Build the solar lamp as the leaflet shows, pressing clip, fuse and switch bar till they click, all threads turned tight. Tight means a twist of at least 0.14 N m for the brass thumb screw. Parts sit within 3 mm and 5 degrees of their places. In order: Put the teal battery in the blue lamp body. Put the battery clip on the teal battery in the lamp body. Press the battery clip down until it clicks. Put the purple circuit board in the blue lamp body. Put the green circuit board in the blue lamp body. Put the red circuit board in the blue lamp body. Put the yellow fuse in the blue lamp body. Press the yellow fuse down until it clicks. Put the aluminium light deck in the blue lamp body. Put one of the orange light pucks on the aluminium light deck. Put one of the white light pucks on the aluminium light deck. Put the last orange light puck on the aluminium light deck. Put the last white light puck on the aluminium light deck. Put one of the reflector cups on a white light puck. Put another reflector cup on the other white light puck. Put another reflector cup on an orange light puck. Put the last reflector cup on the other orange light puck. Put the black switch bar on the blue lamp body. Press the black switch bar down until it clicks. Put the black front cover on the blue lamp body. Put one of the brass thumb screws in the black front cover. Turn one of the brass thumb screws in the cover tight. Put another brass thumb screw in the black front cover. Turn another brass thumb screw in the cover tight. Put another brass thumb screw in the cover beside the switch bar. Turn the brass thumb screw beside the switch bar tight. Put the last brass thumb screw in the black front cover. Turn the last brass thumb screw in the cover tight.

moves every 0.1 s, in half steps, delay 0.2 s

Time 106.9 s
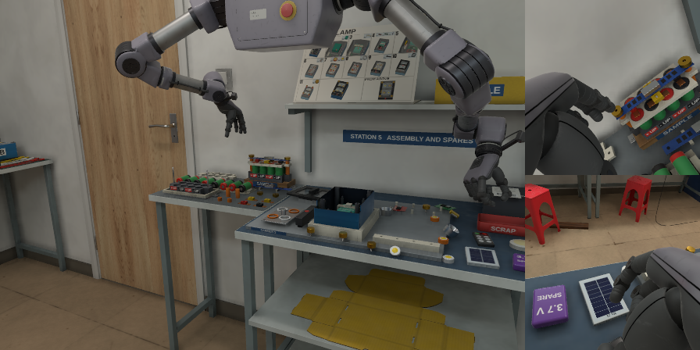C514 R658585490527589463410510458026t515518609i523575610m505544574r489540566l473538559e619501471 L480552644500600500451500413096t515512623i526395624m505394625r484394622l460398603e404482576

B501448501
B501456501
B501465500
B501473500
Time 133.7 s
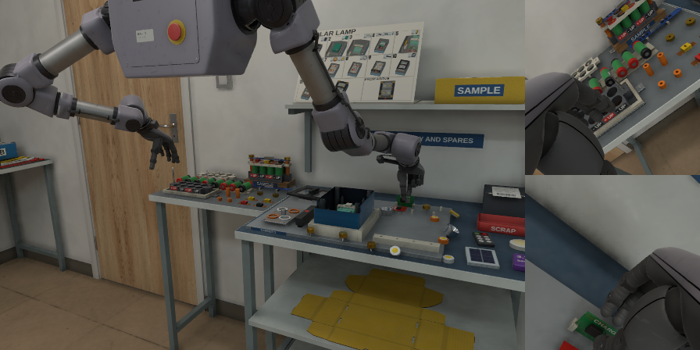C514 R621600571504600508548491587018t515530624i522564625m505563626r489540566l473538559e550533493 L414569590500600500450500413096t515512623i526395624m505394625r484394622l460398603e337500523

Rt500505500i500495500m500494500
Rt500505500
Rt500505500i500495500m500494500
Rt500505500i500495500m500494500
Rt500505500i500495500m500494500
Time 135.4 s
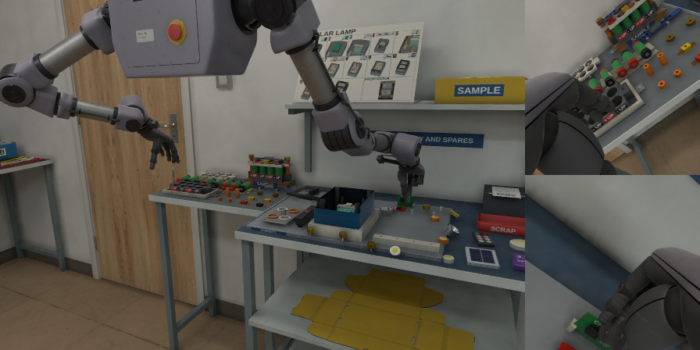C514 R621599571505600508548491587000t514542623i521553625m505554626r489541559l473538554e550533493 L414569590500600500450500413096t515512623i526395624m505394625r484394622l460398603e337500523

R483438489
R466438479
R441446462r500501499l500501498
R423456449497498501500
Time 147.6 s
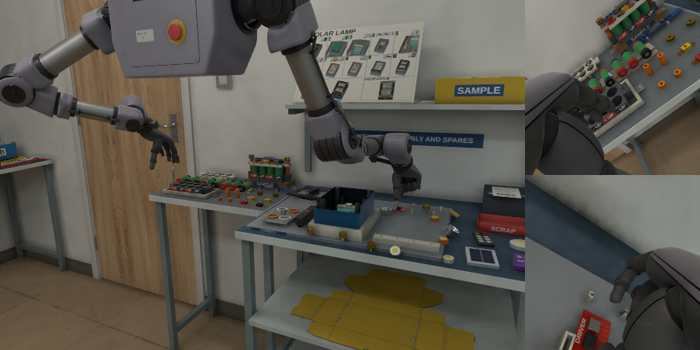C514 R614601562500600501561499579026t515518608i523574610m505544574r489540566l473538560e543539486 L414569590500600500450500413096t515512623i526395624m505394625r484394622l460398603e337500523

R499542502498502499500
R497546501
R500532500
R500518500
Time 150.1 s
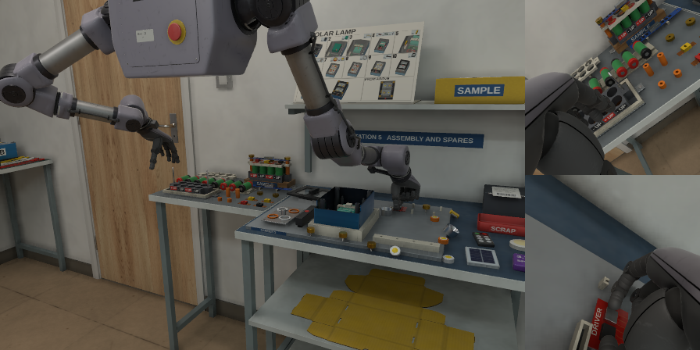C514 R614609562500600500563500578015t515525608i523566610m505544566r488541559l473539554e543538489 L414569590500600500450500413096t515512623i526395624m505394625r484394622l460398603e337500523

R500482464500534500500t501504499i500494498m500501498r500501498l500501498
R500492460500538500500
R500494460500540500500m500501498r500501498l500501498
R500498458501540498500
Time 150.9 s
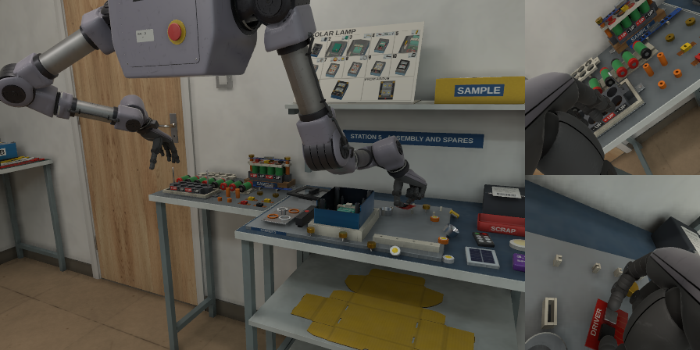C514 R614603548501600501591499541016t515525609i523565610m505545563r488543557l472541551e536543478 L414569590500600500450500413096t515512623i526395624m505394625r484394622l460398603e337500523

R499502457500540500500
R500502458500538500500
R502500459498540499500
R500502458498540499500
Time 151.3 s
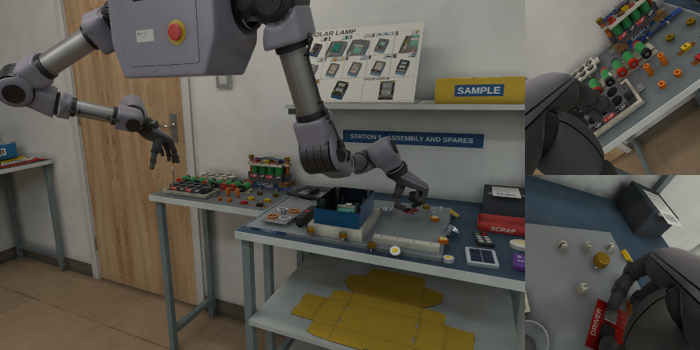C514 R614603539501600500599499514016t515525609i523565610m505545563r488543557l472541551e534544475 L414569590500600500450500413096t515512623i526395624m505394625r484394622l460398603e337500523

R498502459498538499500
R499502457500538500500
R500502458500540500500
R500502458499540502500
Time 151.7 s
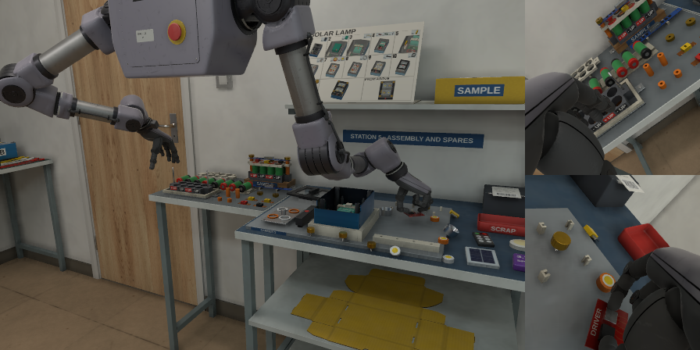C514 R614603530502600499599498486016t515525609i523565610m505545563r488543557l472541551e533544474 L414569590500600500450500413096t515512623i526395624m505394625r484394622l460398603e337500523

R500500460497538501500
R500500460498538499500
R500502460498538499500
R501512461500538500500
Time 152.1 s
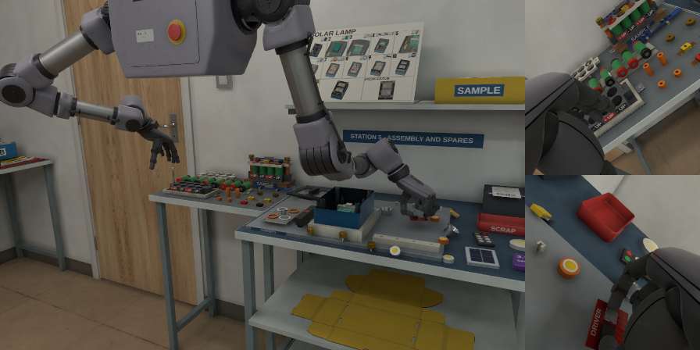C514 R614604522501600499591498459016t515525609i523565610m505545563r488543557l472541551e535544473 L414569590500600500450500413096t515512623i526395624m505394625r484394622l460398603e337500523

R501520467500532500500
R500516478499520502500
R499506493
hold
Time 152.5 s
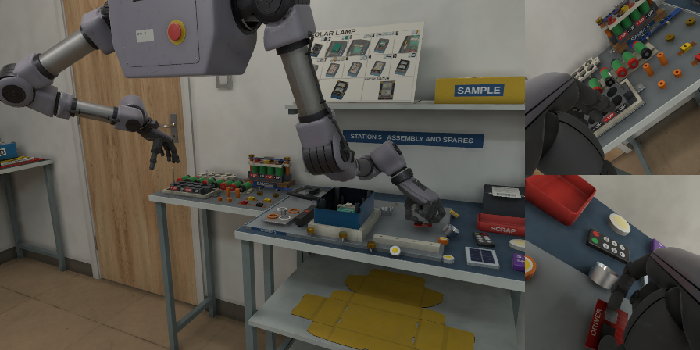C514 R614606514501600499578498438016t515525609i523565610m505545563r488543557l472541551e536543474 L414569590500600500450500413096t515512623i526395624m505394625r484394622l460398603e337500523

hold
hold
hold
R500502500
R501506498500498500500
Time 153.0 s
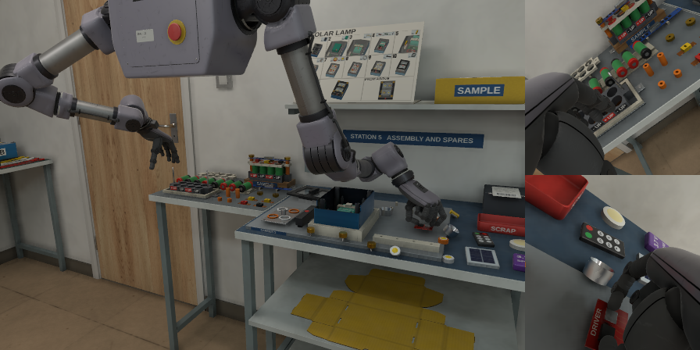C514 R614607514501600498577498437016t515525609i523565610m505545563r488543557l472541551e537543474 L414569590500600500450500413096t515512623i526395624m505394625r484394622l460398603e337500523

R501510498
R501510498500498500500
R500510500
R500510500
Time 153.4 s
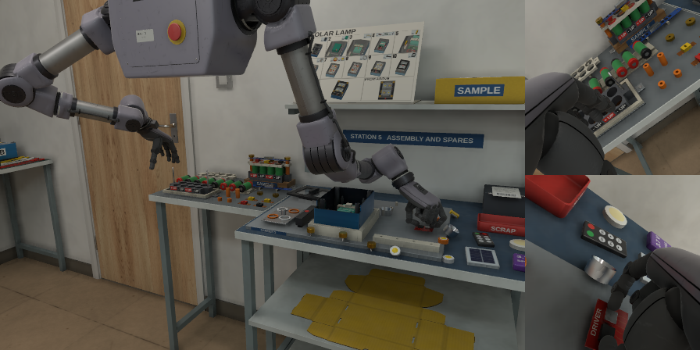C514 R614608514501600498578498438016t515525609i523565610m505545563r488543557l472541551e537543474 L414569590500600500450500413096t515512623i526395624m505394625r484394622l460398603e337500523

R500508500
R500500500
hold
hold
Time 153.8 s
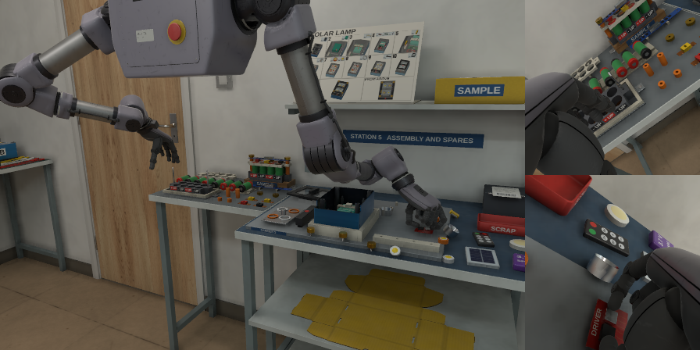C514 R614609514501600498578498438016t515525608i523565610m505545563r488543557l472541551e537543474 L414569590500600500450500413096t515512623i526395624m505394625r484394622l460398603e337500523

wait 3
Rt500503498i500496498m500500499r500500499
Rt500501500i500499500m500500499r500500499
Rt500499500i500501500m500500501r500500501
Rm500500501r500500501
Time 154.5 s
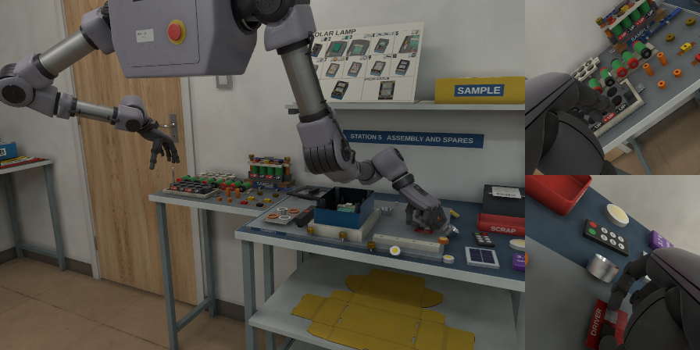C514 R614609514501600498578498438016t515525608i523565610m505545563r488543556l472541551e537543474 L414569590500600500450500413096t515512623i526395624m505394625r484394622l460398603e337500523

Rt500498500i500501500
Rt500498500i500502500
Rt500497500i500505500m500499501r500499501l500499501
Rt500495500i500507500m500499505r500498504l500499504
Rt500497500m500500506r500498506
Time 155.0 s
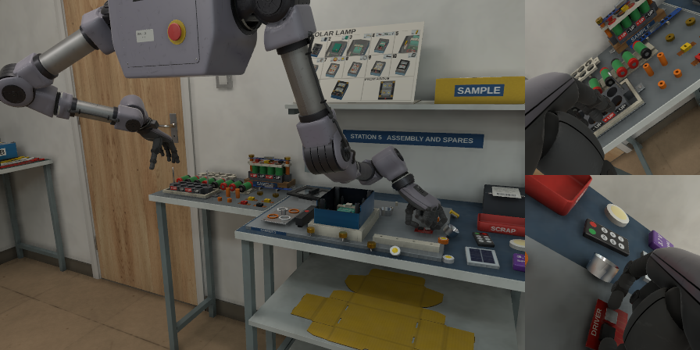C514 R614609514501600498578498438019t515522608i523568610m505545564r488543557l472540551e537543474 L414569590500600500450500413096t515512623i526395624m505394625r484394622l460398603e337500523

Rm500500506r500498506l500499505
Ri500501499m500500505r500499505l500499504
Rm500499504l500499504
Rm500499503r500500502l500499503
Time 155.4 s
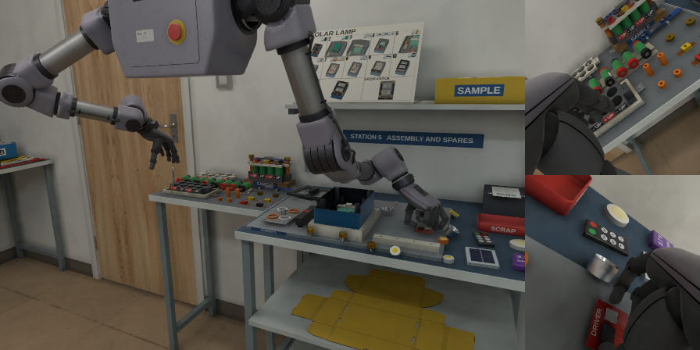C514 R614609514501600498578498438025t515519608i523573610m505544571r489540564l473539557e537543474 L414569590500600500450500413096t515512623i526395624m505394625r484394622l460398603e337500523

hold
Rm500500501
R500496500t500499500i500501500
R496472498501496498500
R493450496503488499500
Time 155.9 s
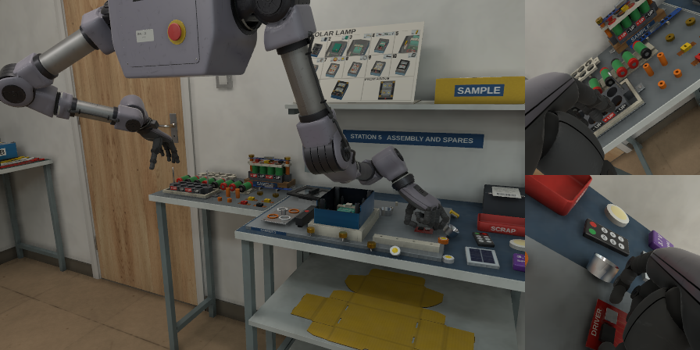C514 R614609514501600498578498438025t515519608i523574609m505543574r489540566l473538560e537543474 L414569590500600500450500413096t515512623i526395624m505394625r484394622l460398603e337500523

R485456490504478500500
R478476489507468499500
R475488488507462499500
R475492488507460499500
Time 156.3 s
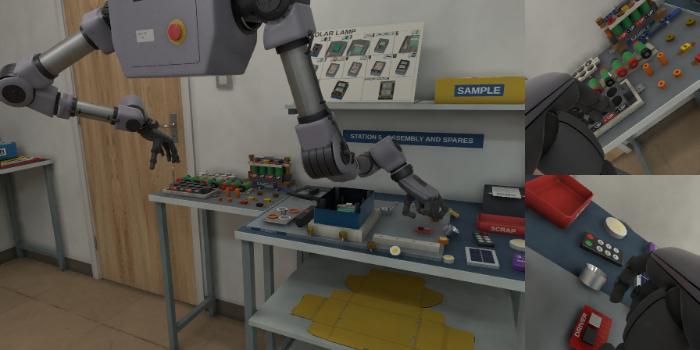C514 R612601512502600502586499449026t515518608i523574609m505544574r489540566l473538560e533544464 L414569590500600500450500413096t515512623i526395624m505394625r484394622l460398603e337500523

R477494489507460499500
R475494488508460497500
R476494486509460500500
R476492486509460500500
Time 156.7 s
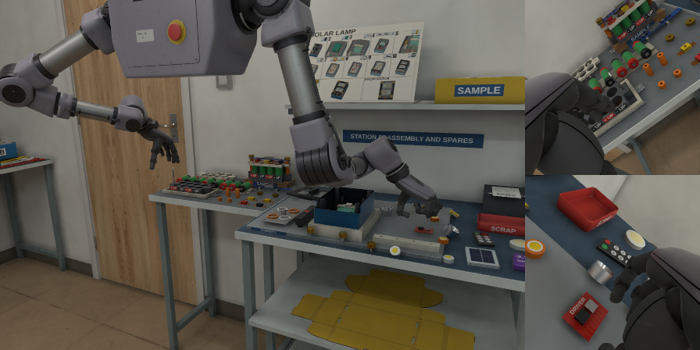C514 R606599510501600507597500476026t515518608i523574609m505544574r489540566l473538560e529544450 L414569590500600500450500413096t515512623i526395624m505394625r484394622l460398603e337500523

R478492487508462502500
R475494488508462502500
R477494489508460502500
R477494489508460502500
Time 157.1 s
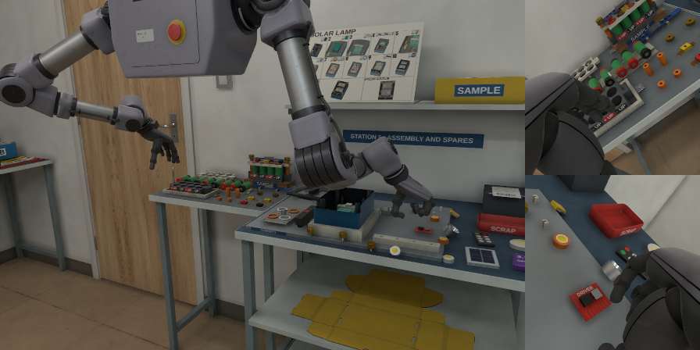C514 R601598508498599512600501504026t515518608i523574609m505544574r489540566l473538560e528540436 L414569590500600500450500413096t515512623i526395624m505394625r484394622l460398603e337499523

R478492487507462504500
R477492489507462504500
R477492489507460504500
R477494489509460504500
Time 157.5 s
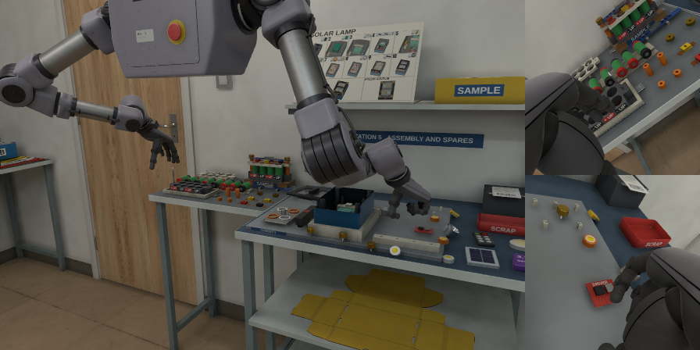C514 R596596505493598516595502532026t515518608i523574609m505544574r489540566l473538560e532533423 L414569590500600500450500413096t515512623i526395624m505394625r484394622l460398603e337499523

R478494489508462506500
R478494489505462507500
R478492489505462507500
R477492489506460505500
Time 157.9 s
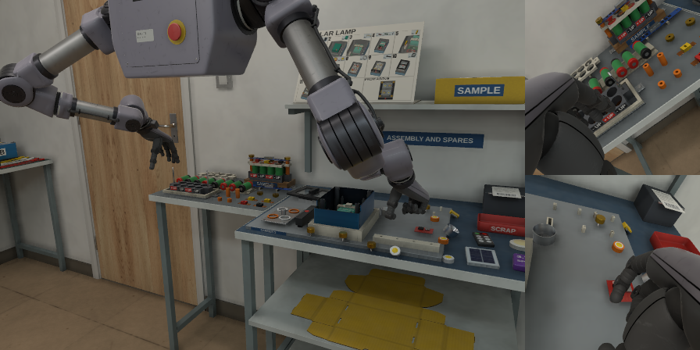C514 R591595503485597517582503556026t515518608i523574609m505544574r489540566l473538560e538523414 L414569590500600500450500413096t515512623i526395624m505394625r484394622l460398603e337499523

R477494489505460507500
R478494489504460506500
R480492490504462506500
R478492489503462508500
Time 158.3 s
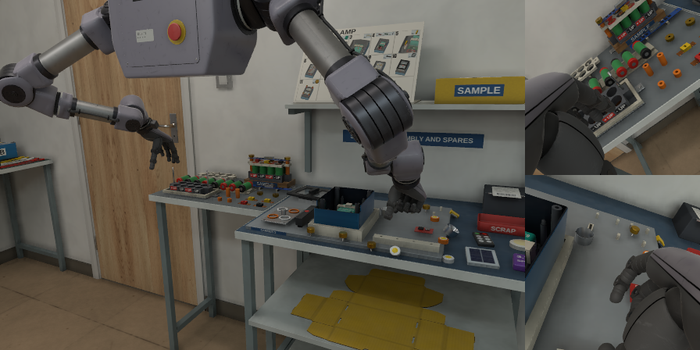C514 R586594501476596515563504578026t515518608i523574609m505544574r489540566l473538560e548513408 L414569590500600500450500413096t515512623i526395624m505394625r484394622l460398603e337500523

R476494490503460508500
R478492491503460508500
R478492491500462509500
R478494491500462509500
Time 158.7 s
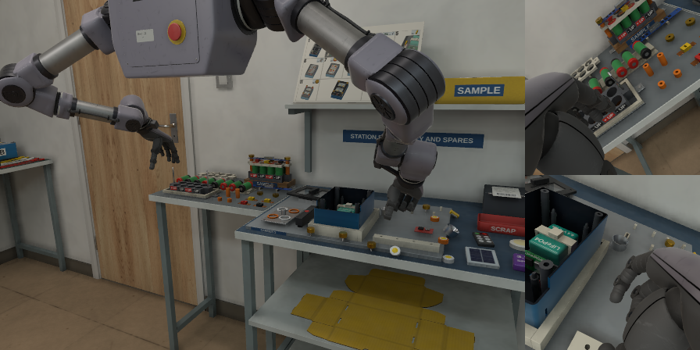C514 R581592499468594509539504592026t515518608i523574609m505544574r489540566l473538560e559503408 L414569590500600500450500413096t515512623i526395624m505394625r484394622l460398603e337500523

R477494493500460509500
R475492492500460509500
R475492492500460509500
R478492491500460509500
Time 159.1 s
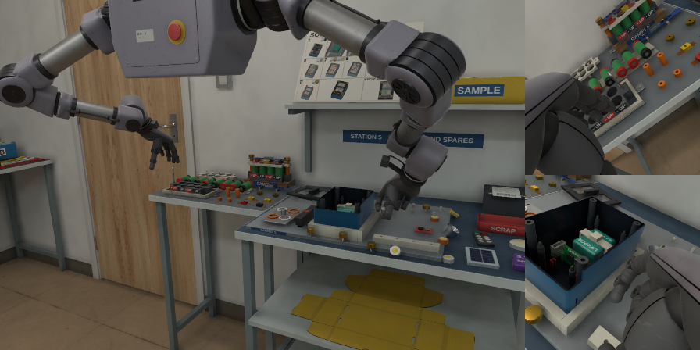C514 R576591497462592499512505599026t515518608i523574609m505544574r489540566l473538560e566499412 L414569590500600500450500413096t515512623i526395624m505394625r484394622l460398603e337500523

R475494492498460508500
R475494492498460508500
R475494492496460507500
R477494493496462507500
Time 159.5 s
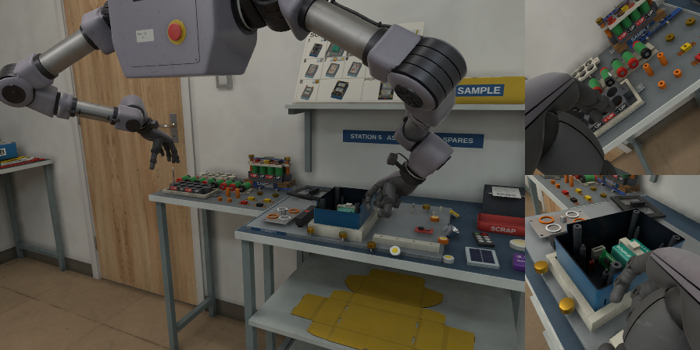C514 R571589494458590488483506598026t515518608i523574609m505544574r489540566l473538560e566503415 L414569590500600500450500413096t515512623i526395624m505394625r484394622l460398603e337500523

R477496493496462507500
R475496492495460506500
R475496492493460505500
R475496492493460505500
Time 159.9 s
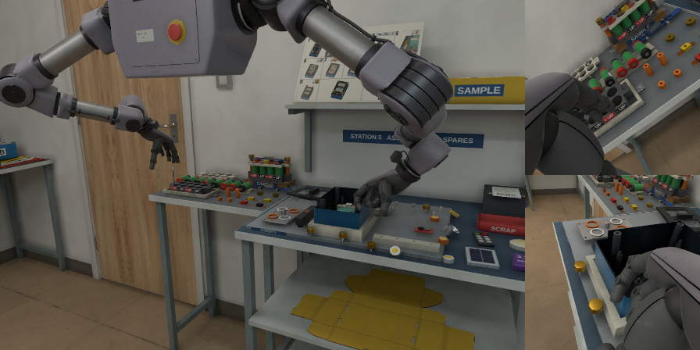C514 R566588492459588474456507590026t515518608i523574609m505544574r489540566l473538560e563511420 L414569590500600500450500413096t515512623i526395624m505394625r484394622l460398603e337500523

R473496491495460506500
R472496493495460506500
R473496491493460505500
R474496494493464505500
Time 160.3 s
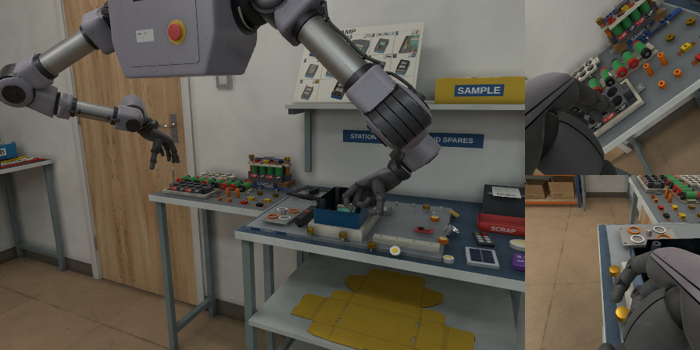C514 R560587490466585460433507574026t515518608i523574609m505544574r489540566l473538560e558522426 L414569590500600500450500413096t515512623i526395624m505394625r484394622l460398603e337500523

R484496497496476503500
hold
hold
hold
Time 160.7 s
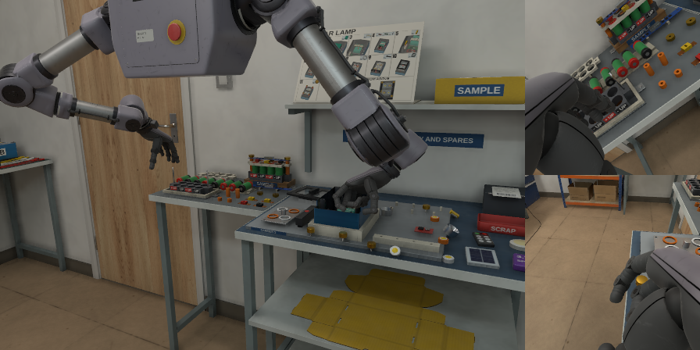C514 R557587489472583452421508560026t515518608i523574609m505544574r489540566l473538560e553528432 L414569590500600500450500413096t515512623i526395624m505394625r484394622l460398603e337500523

hold
B505496500
B515489500
B527481501
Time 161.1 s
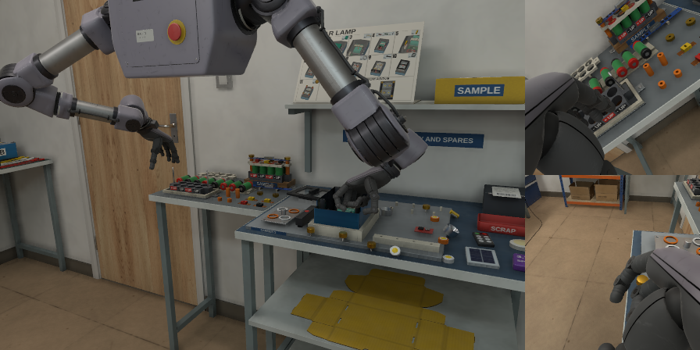C514 R557587489471583452421508560026t515518608i523574609m505544574r489540566l473538560e554528432 L414569590500600500450500413096t515512623i526395624m505394625r484394622l460398603e338500523

B537474501
B544469501
B550464501
B553462502
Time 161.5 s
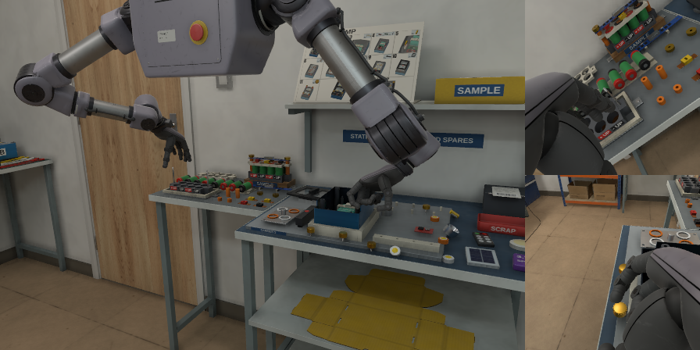C514 R573587496472583452421508560026t515518608i523574609m505544574r489540566l473538560e569528439 L429569597500600500450500413096t515512623i526395624m505394625r484394622l460398603e353500530

B555461502
B552463501
B548466501
B542470501
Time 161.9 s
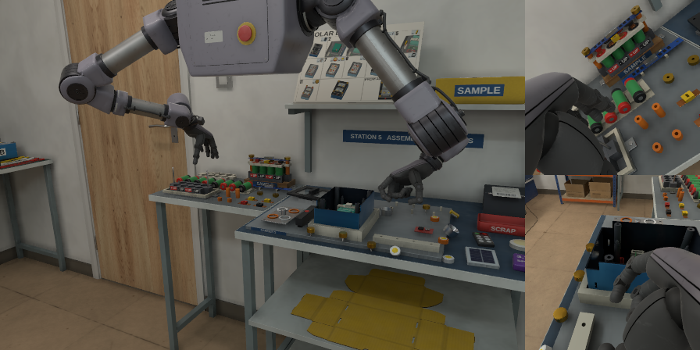C514 R598586508472583452420508560026t515518608i523574609m505544574r489540566l473538560e594528451 L454569609500600500451500413096t515512623i526395624m505394625r484394622l460398603e377500541

B533477501
B524483501
B513491501
hold
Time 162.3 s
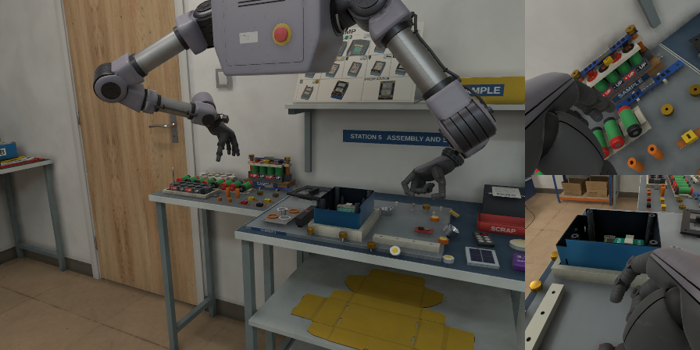C514 R614586516472583452420508560026t515518608i523574609m505544574r489540566l473538560e610528459 L470569616500600500451500413096t515512623i526395624m505394625r484394622l460398603e394500548

hold
hold
hold
hold
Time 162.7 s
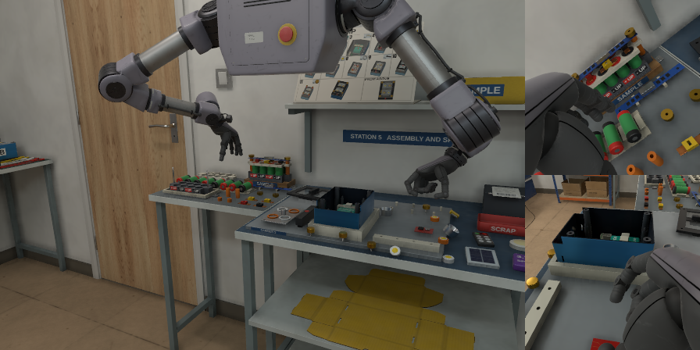C514 R615587516472583452420508560026t515518608i523574609m505544574r489540566l473538560e611528459 L470569616500600500451500413096t515512623i526395624m505394625r484394622l460398603e394500548

hold
R500504500
R499528497
R497552492500502500500
R494568490
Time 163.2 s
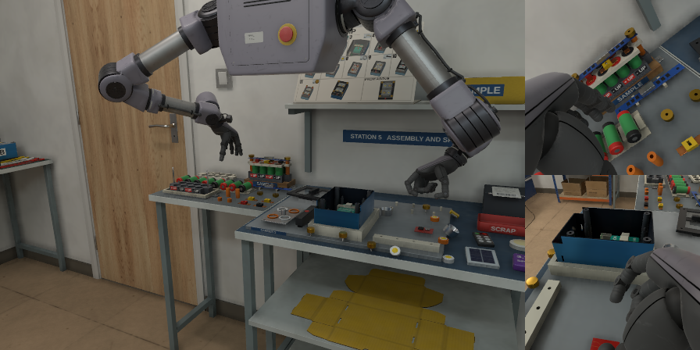C514 R615587516472583452420508560026t515518608i523574609m505544574r489540566l473538560e610529460 L471569616500600500451500413096t515512623i526395624m505394625r484394622l460398603e394500548

R495564491
R498542495
hold
hold
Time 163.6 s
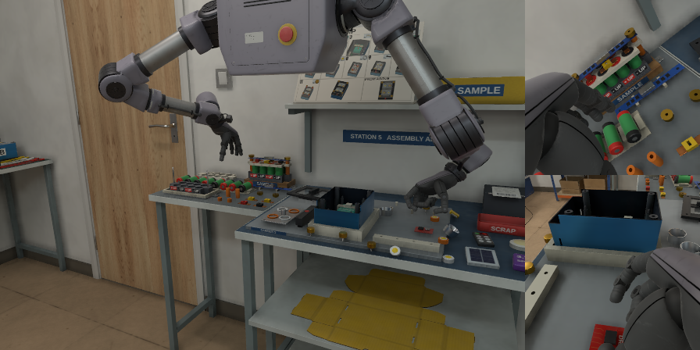C514 R614600515471583452421507561026t515518608i523574609m505544574r489540566l473538560e604534464 L471569616500600500451500413096t515512623i526395624m505394625r484394622l460398603e395500548

hold
R500516500498500499500
R500532500
R499536502
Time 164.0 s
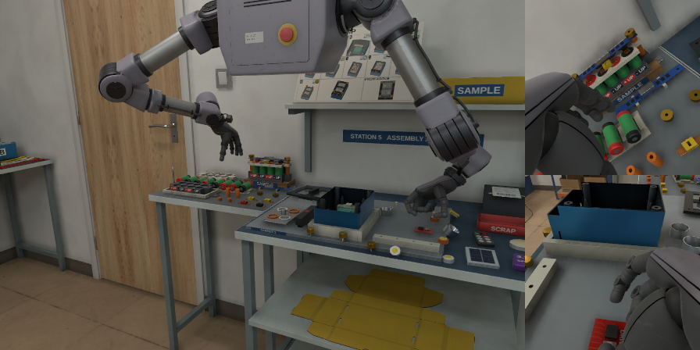C514 R614601514472583452421508560026t515518608i523574609m505544574r489540566l473538560e603535465 L471569616500600500451500413096t515512623i526395624m505394625r484394622l460398603e394500548

R501528503500500500500
R502522501
R500520500
hold
